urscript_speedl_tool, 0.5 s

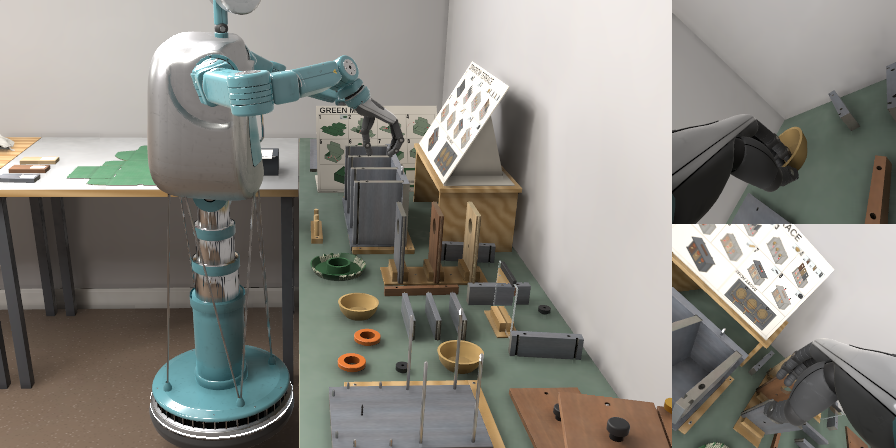R 118 484 1768, 0 100 0, 100 0 5, 35, tips 15 21 125, 22 72 125, 4 72 125. L 158 673 2726, 20 95 22, -65 30 -70, 3, tips 15 -36 124, 21 -53 125, 4 -55 125. Base. Camera 788, 1 36 93, 100 -2 0

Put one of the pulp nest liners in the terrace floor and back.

speedl(in_tool([0.000, 0.000, 0.000, 0.00, 0.00, 0.00]), a=5) # right
rq_move(161) # right
set_thumb([0.000, 0.000, 0.000]) # right
set_index([0.000, 0.000, 0.000]) # right
set_middle([0.000, 0.000, 0.000]) # right
speedl(in_tool([0.000, 0.000, -0.001, 0.00, 0.00, 0.00]), a=5) # left
rq_move(254) # left
set_thumb([0.000, 0.000, 0.000]) # left
set_index([0.000, 0.000, 0.000]) # left
set_middle([0.000, 0.000, 0.000]) # left
set_base([-0.032, 0.000, 0.000])
